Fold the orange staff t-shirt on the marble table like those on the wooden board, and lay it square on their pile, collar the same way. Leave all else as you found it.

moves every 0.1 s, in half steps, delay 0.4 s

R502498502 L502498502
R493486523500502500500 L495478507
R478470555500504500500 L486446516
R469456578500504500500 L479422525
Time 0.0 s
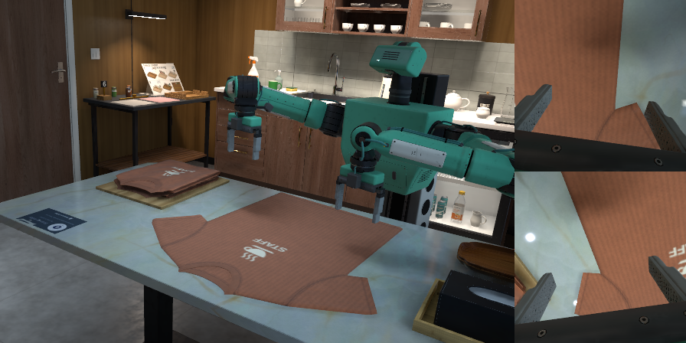C516 R493589606501600500570500429110e483546698 L573608539500600500570500428110e659564503

R467454582502504498500 L477416527
R467454580502506498500 L477418525e461456511
R467456578502506500500 L477420523e468434516
R467454580502506500500 L477418523e470426520
R467454582502506500500 L479418525e470434522
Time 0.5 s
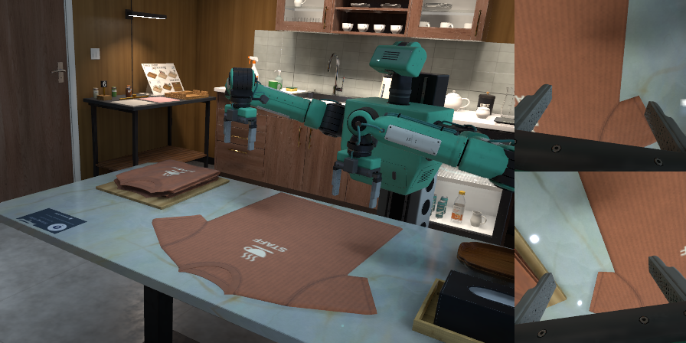C516 R487581620501600501568499427110e484546710 L569594543500600500570500428110e653557504

R467452582502506500500 L479418525e475430525
R469454580502506500500 L478420523e475434527
R469454578502504498500e520494546 L478418523e475434531
R469454578502504498500e528474549 L478420523e478432535
R469454578502506500500e536458552 L478420523e480428539
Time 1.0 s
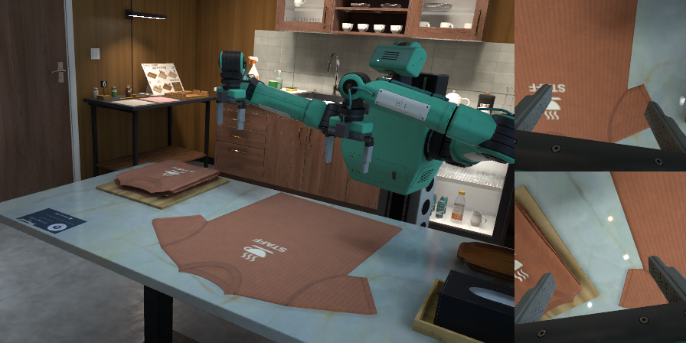C516 R479571639502600501564500424110e488547724 L563575549500600500570500428110e646543508

R471454578e540452550 L480420522e483430542
R471454578502504500500e541452543 L480422522e481442541
R469454578502506500500e543450537 L480422522e481442545
R467454578502506500500e546448533 L478420523500500502500e480442549
R469454576502506500500e543450527 L480418522e478448551
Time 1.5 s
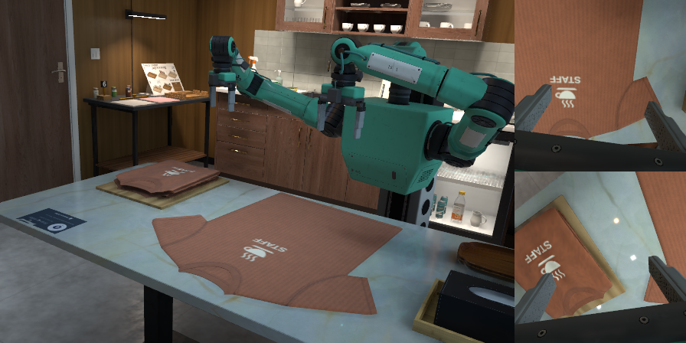C516 R469558662504600502561499421110e497541741 L556552556501600500570500428110e640520519

R478466555e530462515 L486436518e481460541
R491482523 L495468509e490480521
hold
hold
hold
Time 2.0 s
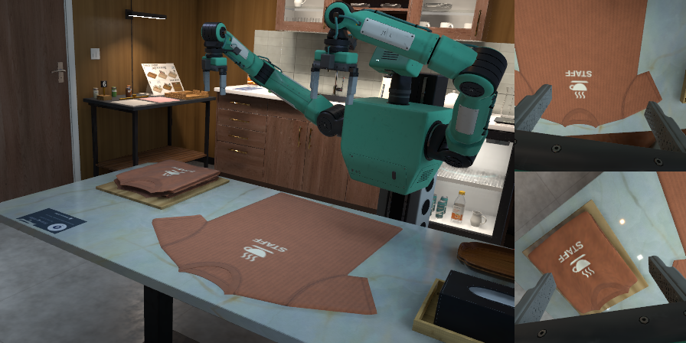C516 R460547682505600502557499418110e508530749 L550532562500600500570500428110e635506532

hold
hold
L506496501
R504498500
hold
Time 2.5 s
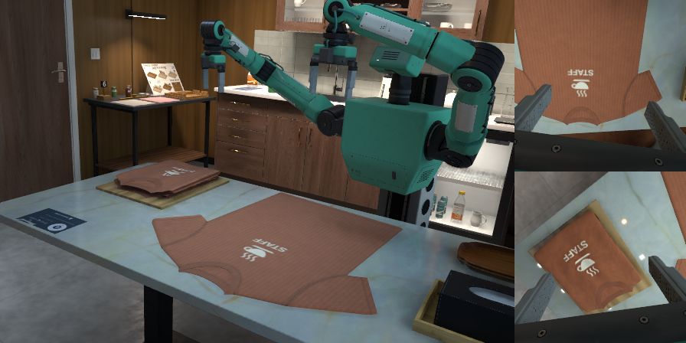C516 R460547682505600503557500418110e508529749 L550531562500600500570500428110e635505532

hold
hold
R504490500e500490498 L504492502e496494502
R504476500e500476498 L504476502e496478502
R504458500e500460498 L504460500e496464502
R504446502e500452496 L504450500e494458503
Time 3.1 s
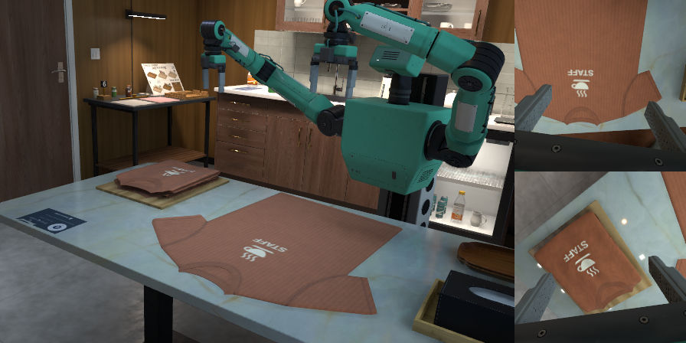C516 R460547682505600503557500418110e508529749 L550531562500600500570500428110e635505532

R504446502e500452496 L504450500e494458503
R502452500e500454496 L504452500e494458503
R502458500e498458498 L504456500e494460501
R504464500e498462500 L502464502e496462498
R504476500e498472502 L502478502e498470496
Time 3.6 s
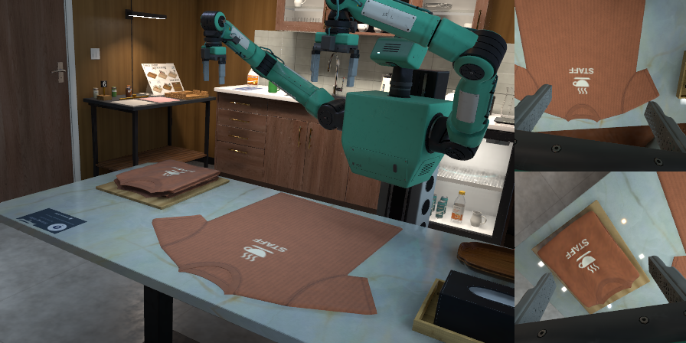C516 R460536682505600503557500418110e508519749 L551521562500600500570500428110e635496533

L504492500e498488496
hold
hold
hold
hold
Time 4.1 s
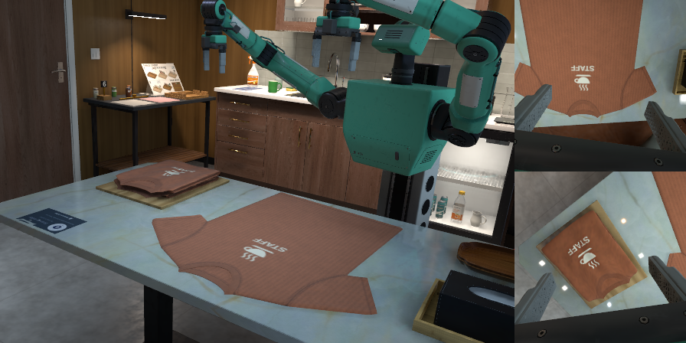C516 R460529682505600503557500418110e508511749 L551513562500600500570500428110e635487532

R538514479500496500460 L515514474496494502460
R572532459502490500460e490524503 L526530445494490503460
R588538447504486500462e482532498 L532538428494488503460
R586536448504486498500e477530489 L530536430496488502475
R583538452504486498500e476528485 L529536436494488503500
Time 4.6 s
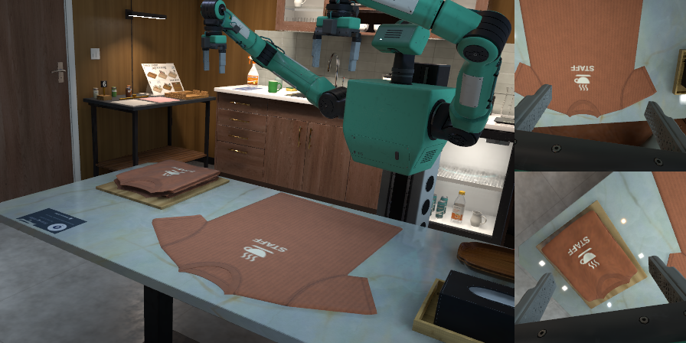C516 R462531681505600503558500418098e508512750 L551515560500600499571500429107e637488531

R583540454504486498500e475524479 L529536436494490503500
R585538452504486496500e479508474 L529536436494490503500
R587536450504486496500 L529536434494488503500
R589538449504486498500 L530536432494488503500
R587538450502486498500 L531536434494490503500
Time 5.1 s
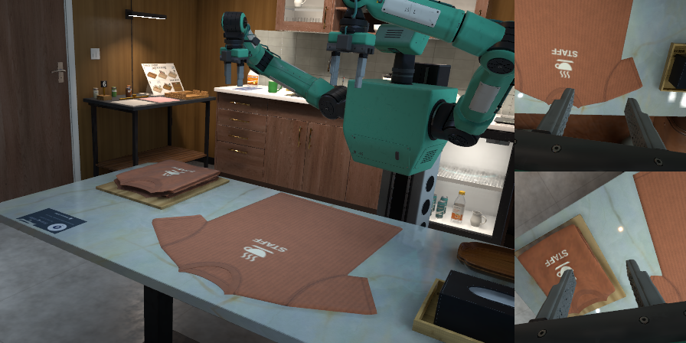C516 R482541668505600507567502426060e504519748 L557524543498600494577498437060e646493524

R587538450502486498500e491462459 L531536434494490503500e534522482
R585538450504486498500e492454451 L529536436494488503500e533520486
R587540450504486496500e491454441 L531536434494488503500e533522486
R585538450504486496500e490456433 L531536434494488503500
R584538448502484498500e491452423 L529536434492488503500
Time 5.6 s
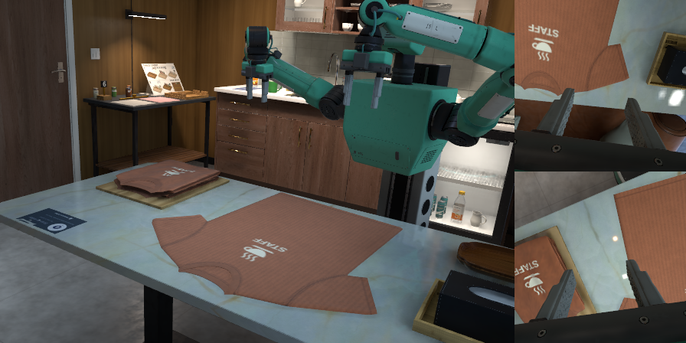C516 R504551655506599511576503435060e500517741 L564534526496599489583497445060e656500517

R584540448502484498500e492452414 L529536436492490503500
R585540450504486498500e493456406 L529536436494490503500
R585538452504486498500e498460398 L529536436494488503500
R585538450502486496500e503462391 L529536434494488503500
R587540450502486496500e509466384 L529536434494488503500
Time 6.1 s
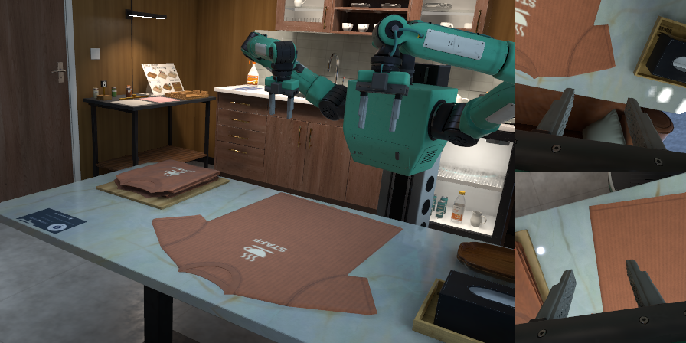C516 R528563641506598516585504447060e498502721 L572545506495598483589497455060e667507513

R585540450504486498500e512474378 L527534436494490503500
R583540452504486498500e518482375 L527534438494490501500
R585540450502486496500e523488372 L529534436492488501500
R585540450502486496500e529494372 L529536436492488503500
R585540450502486498500e535502373 L529536436494488503500
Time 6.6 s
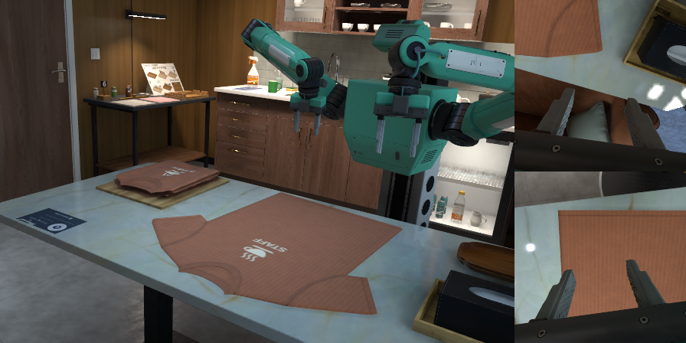C516 R550574628505598521591504458060e499492691 L579555488495597478594497465060e675514510

R585540452502486498500e540510377 L527534436494490503500
R583540454504486496500e547516382 L527534438492490503500
R583540452504486496500e551520385 L527534438492488503500
R583540452502486498500e556528391 L527534438494488503500
R583540452502486498500e558532396 L527534438494488503500
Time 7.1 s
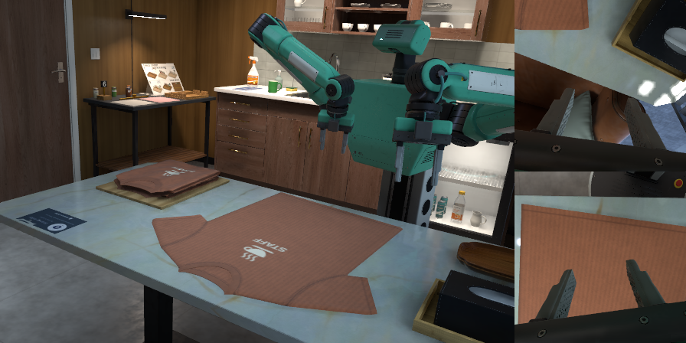C516 R572585614504597525595504470060e508490658 L586565470495596472597497475060e679520508

R581540452502486498500e561536404 L527534436492490503500
R581538454502486496500e564540412 L527534438492490503500
R581538454502486496500e565544418 L527534438494488503500
R575536457502488498500e564544426 L523530443494490503500
R547524474502492498500e541530455 L514518464496494500500
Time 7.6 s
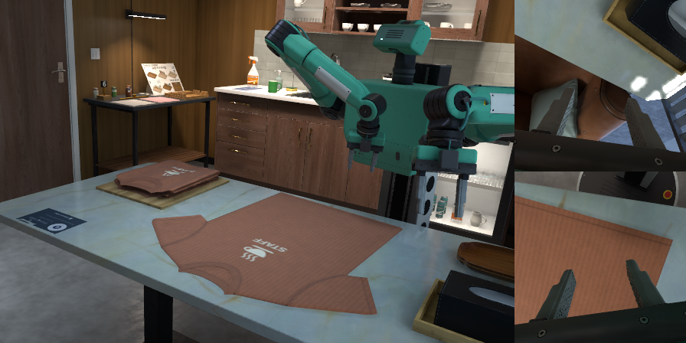C516 R593596601503596529599502483060e524497629 L593576452496594466599499485060e682525507

Re513512486
L499494506498500500500
hold
hold
hold
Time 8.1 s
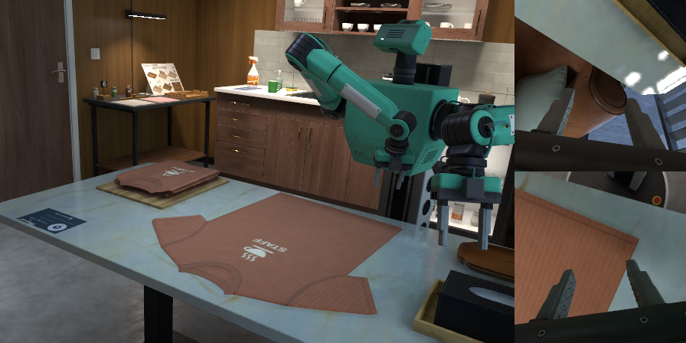C516 R609603592502595531600501492060e536505615 L598583439497593463600500493060e681528506

hold
L498498504
L496498504
R500496504
hold
